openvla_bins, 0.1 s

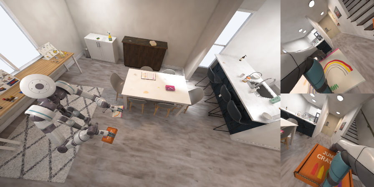R -415 551 1267, 26 53 81, 93 7 -35, 119, tips 22 -20 148, 30 137 149, 6 135 153. L -352 284 1479, 26 52 82, -96 8 25, 119, tips 22 27 145, 30 -138 149, 6 -137 152. Base. Camera 1660, 8 -60 -79

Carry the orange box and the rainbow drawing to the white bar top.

128 128 128 128 128 128 255 128 128 128 129 127 128 128 128 128 128 128 128 128 128 128 255 128 128 128 128 128 128 128 128 128 147 124 128
